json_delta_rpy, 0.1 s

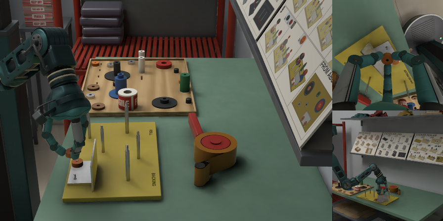R 320 365 103, 0 -1 -100, -82 -58 0, 23, tips 0 -20 152, 16 9 152, -18 10 152. Base. Camera 1299 613 688, -90 -3 -44, -4 100 1

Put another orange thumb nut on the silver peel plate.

{"arm": {"position": {"x": -0.4, "y": -0.7, "z": -11.3}, "grip": 0.05, "middle": {"middle_x": 0.1, "middle_y": 1.0, "middle_z": -0.1}}}
